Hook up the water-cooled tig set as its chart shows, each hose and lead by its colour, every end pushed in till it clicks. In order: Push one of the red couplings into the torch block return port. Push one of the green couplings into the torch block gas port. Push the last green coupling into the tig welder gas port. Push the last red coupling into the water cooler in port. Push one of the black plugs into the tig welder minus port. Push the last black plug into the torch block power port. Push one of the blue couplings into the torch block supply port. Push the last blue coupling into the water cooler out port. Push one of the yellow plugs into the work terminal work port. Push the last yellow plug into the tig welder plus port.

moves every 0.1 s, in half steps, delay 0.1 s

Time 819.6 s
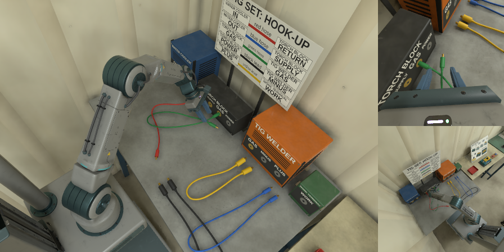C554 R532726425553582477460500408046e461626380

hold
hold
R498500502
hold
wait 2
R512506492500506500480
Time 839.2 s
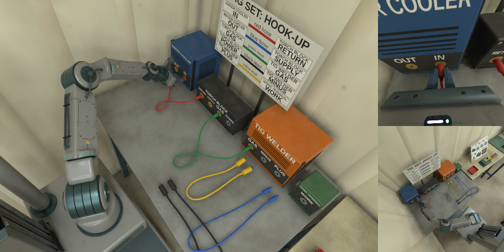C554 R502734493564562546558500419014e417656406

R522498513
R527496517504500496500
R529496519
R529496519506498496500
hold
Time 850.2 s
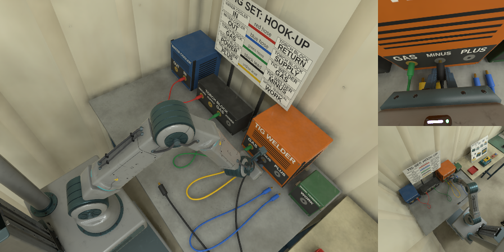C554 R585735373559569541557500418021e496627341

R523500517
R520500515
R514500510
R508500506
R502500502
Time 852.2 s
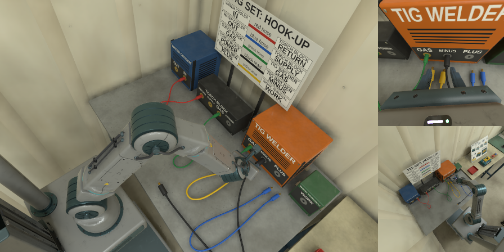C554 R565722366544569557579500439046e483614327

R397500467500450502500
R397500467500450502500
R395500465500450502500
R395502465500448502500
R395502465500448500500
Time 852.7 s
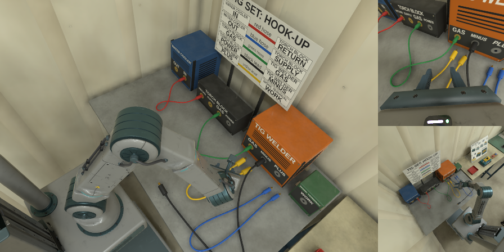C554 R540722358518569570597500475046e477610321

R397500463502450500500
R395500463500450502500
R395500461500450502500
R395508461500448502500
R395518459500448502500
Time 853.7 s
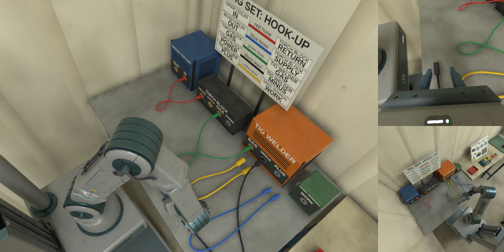C554 R491733340463569562586500551046e481613315

hold
hold
hold
hold
R494510510498498500486
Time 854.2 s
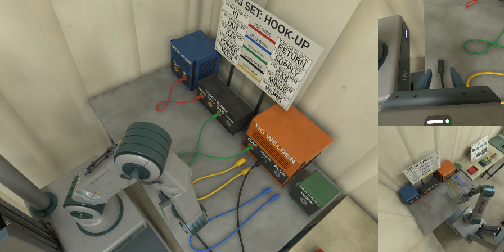C554 R490736340462569561585500553046e482613314

R487522518
R483530525
R483532525e526518495
R487532520e526520483
R490530514e523520473
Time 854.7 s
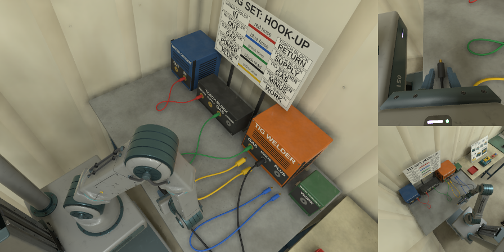C554 R486743345461569560584501554032e488617314

R494522508e517516475
R496514504e512510484
Re506506492
R500502500
hold
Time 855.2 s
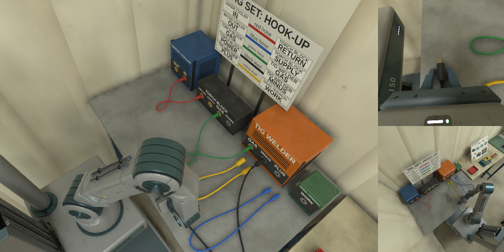C554 R485747347461570560584500554032e491620310

R500500500500500500468
hold
hold
hold
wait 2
R514480502500502500500
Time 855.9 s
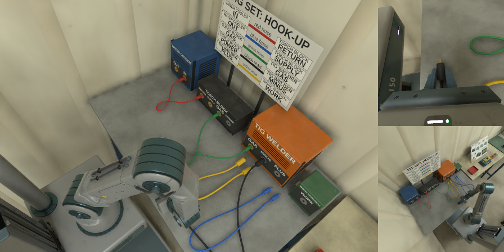C554 R485747347461570560584500554020e491620310

R528456505500504500500
R538426513500510500500
R543410527500518500500
R553416548500530500500
R562438570502542500500
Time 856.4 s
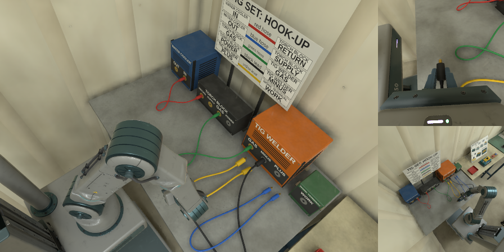C554 R496729352470570565591500542020e475609315

R569466584502548500500
R569488586500550500500
R567498586500552500500
R563500586500552498500
R556500582500550498500
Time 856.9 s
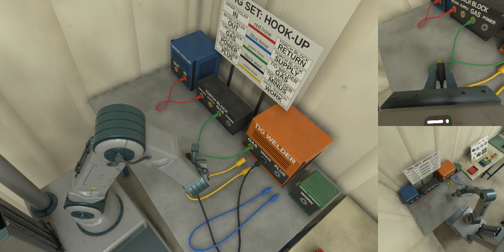C554 R515724377504570572600500494020e471607322

R550500579500550498500
R542502575500552498500
R536502569500552500500
R544502567498550500500
R554504568498548500500
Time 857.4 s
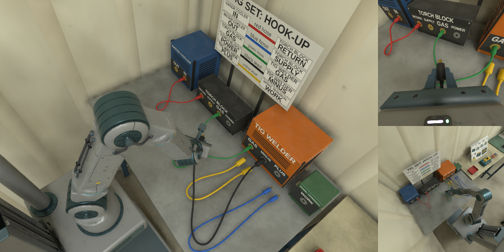C554 R528724397536569563587500450020e470607331

R554508566498546500500
R550508561498542500500e485518592
R548514553498538500500e479524603
R545524549498534500500e479532607
R543542541498528498500e489544606
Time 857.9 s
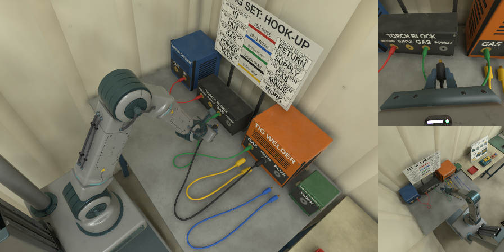C554 R540726410553570548567501425021e468613355

R539554533500520498500e497552600
R533546525500512498500e502546576
R527526519e501532548
R516510510498502500500e501516524
R506504502e500506510
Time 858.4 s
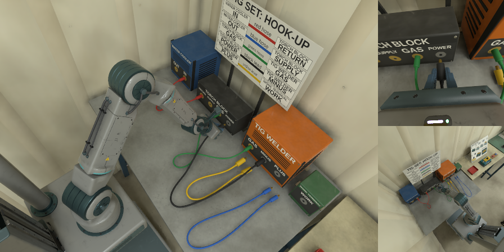C554 R548735417558569542559500419021e468622371

Re500502502
hold
hold
R506500502500502500500
R512500506
R516500510500502500500e500510512
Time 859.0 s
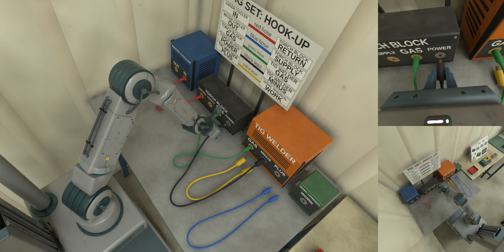C554 R549735418559569542558500419021e468623372

R516500510e500510512
R516500512e504510508
R518500513e510508504
R520500513e514510504
R524500515e514510504
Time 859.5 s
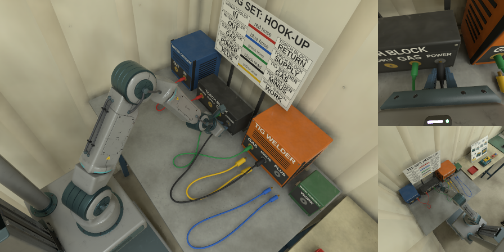C554 R552735420559570541558500418021e470625374

R520500515
hold
R508500506
R502500502
R502500500
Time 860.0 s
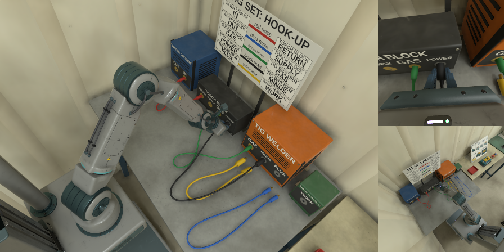C554 R553735421558570541558500418021e470625373

R502500500
hold
hold
R502500500502500500525
hold
hold
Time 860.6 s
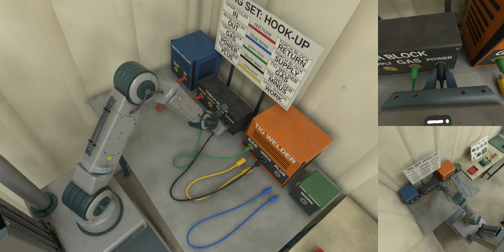C554 R554735421558570542558501418045e471625373

hold
R496492498
R490478490
R485458474
R489440450500502498500
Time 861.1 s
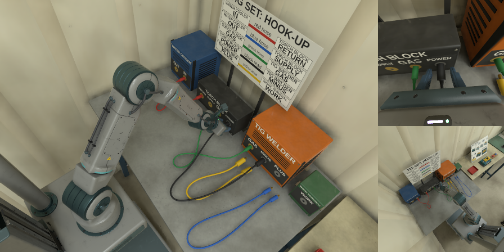C554 R552731419558570542558501418046e468622370

R506442426
R529464407500502500500
R551484394500504502500
R559496392500504500500
R557498392500504500500
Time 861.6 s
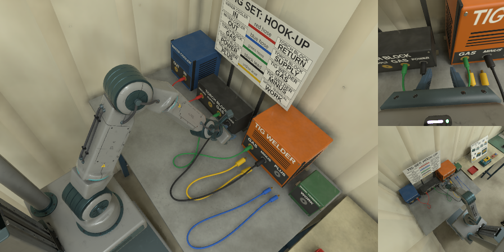C554 R558722397560569540555500417046e472614352

R557500394e546500427
R561500394500504500500e546502425
R561500392e542506429
R559498394502504500500e536510435
R559500392502504500500e534512437
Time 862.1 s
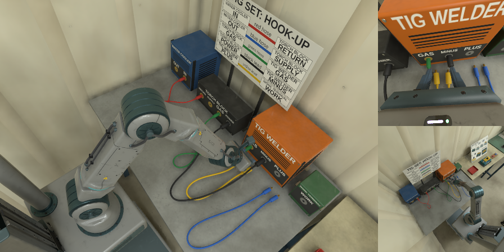C554 R574722368561569538553500415046e483615333

R559506392500504500500e538518441
R557520396e542526449
R549538406500502498500e547536461
R538554425500502498500
R526556447500502500500
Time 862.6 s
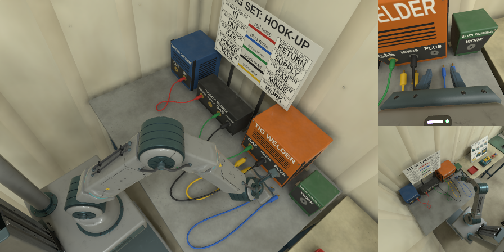C554 R589730340563569537551500414046e495623321

R515544470500502500500
R508526484
hold
R500502498
hold
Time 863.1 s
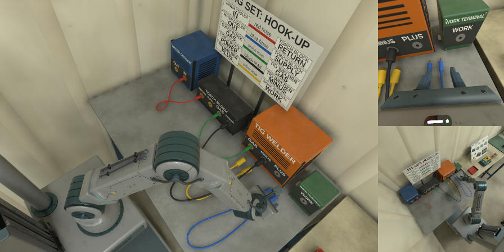C554 R591736335563569536550500413046e500627319

hold
R510510508500500500480
R520520513
R524530515
R522532513500502502500
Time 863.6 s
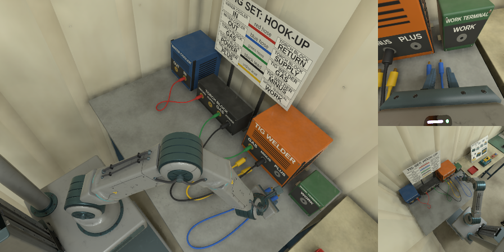C554 R595741338563569536550500413026e503631321

R518530511
R514528510
R508522506
R506514502
R504506500
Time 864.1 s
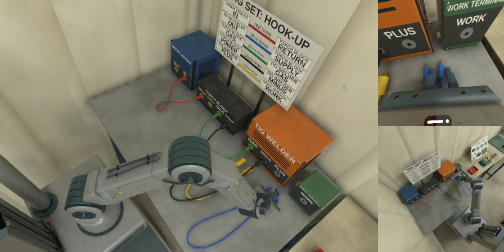C554 R598746339563569536549500413025e507636322

hold
hold
R500502500500500500475
hold
hold
hold
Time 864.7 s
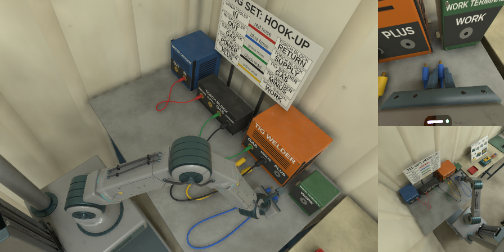C554 R598746339563569536549500413014e508637322

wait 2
R498484504
R494460510
R488428516
R479410525498498500500
R461412547
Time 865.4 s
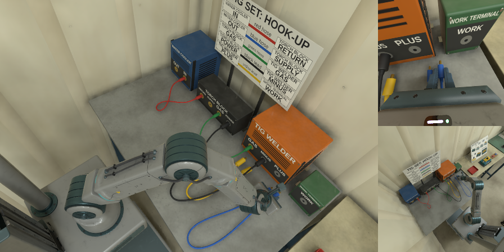C554 R596736342563569536549500413014e500628323

R446430570500496500500
R435460588
R427486594500496500500
R423500596
R423500596500498500500
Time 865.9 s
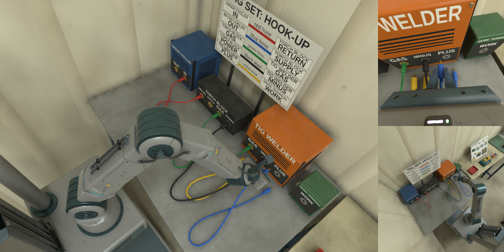C554 R578724365562569538552500415014e485617334

R423500596500498500500
R425500596500496500500
R425500598
R423500596498498502500
R423500596498498500500
